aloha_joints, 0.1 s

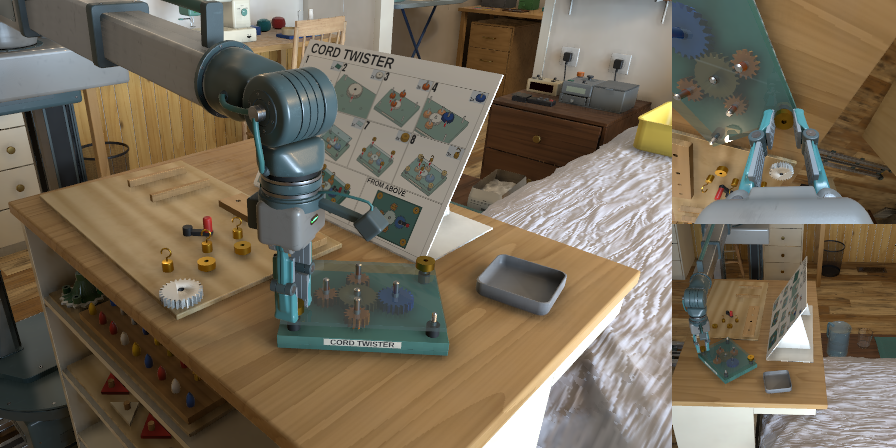R joints 1 85 215 215 0 -85 158, 936 -21 59, 0 0 -100, 35 -94 0, 23. Torso joints 675. Base. Camera 1342 -390 430, -61 66 -44, 73 69 2
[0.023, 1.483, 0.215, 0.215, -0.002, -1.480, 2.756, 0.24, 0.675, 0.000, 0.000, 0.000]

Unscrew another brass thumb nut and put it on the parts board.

[0.024, 1.483, 0.215, 0.215, -0.001, -1.480, 2.143, 0.00, 0.675, 0.000, 0.000, 0.000]
